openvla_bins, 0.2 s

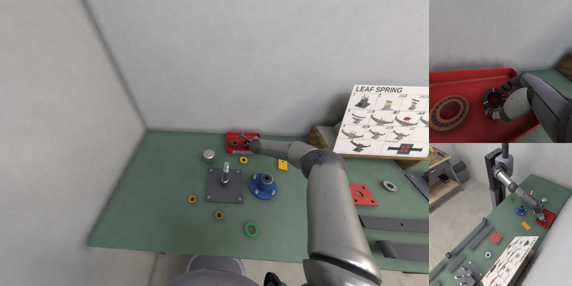R 194 3 836, -35 26 90, 75 -49 44, 28, tips 12 11 104, 12 66 106, 5 37 53, -9 36 47. Base. Head 4 49. Camera 647, 0 -66 -75

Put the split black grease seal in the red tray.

128 128 128 128 128 128 96 128 124 128 128 132 128 128 128 128 128 128 128 128 128 128 128 128
